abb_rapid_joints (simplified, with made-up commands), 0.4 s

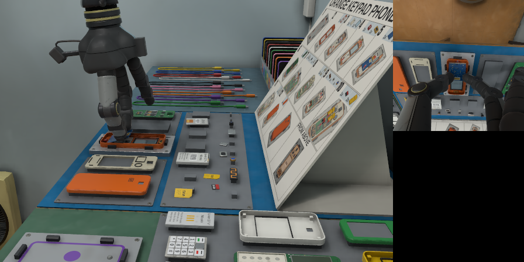R joints 22 47 16 113 -36 18 -67, 679 -88 42, 11 0 -99, 0 100 0, 18, tips 0 -22 176, 30 122 159, 0 19 178, -30 121 160. Torso joints 572. Camera 866 -776 293, -7 93 -35, 100 7 0
MoveAbsJ [21.6,46.7,16.2,113.2,-35.6,18.1,-67.5], v10, fine, tool0;
g_MoveTo 18.3;
Set_thumb [0.0,-22.3,175.8];
Set_index [30.3,122.3,159.3];
Set_middle [0.0,19.4,178.1];
Set_ring [-30.3,120.8,160.4];
Set_torso [572.5];

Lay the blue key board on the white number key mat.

MoveAbsJ [21.4,46.9,15.9,113.1,-35.7,17.9,-67.3], v10, fine, tool0;
g_MoveTo 15.0;
Set_thumb [0.0,-21.1,175.0];
Set_index [30.3,121.7,159.9];
Set_middle [0.0,17.4,177.3];
Set_ring [-30.3,120.7,160.5];
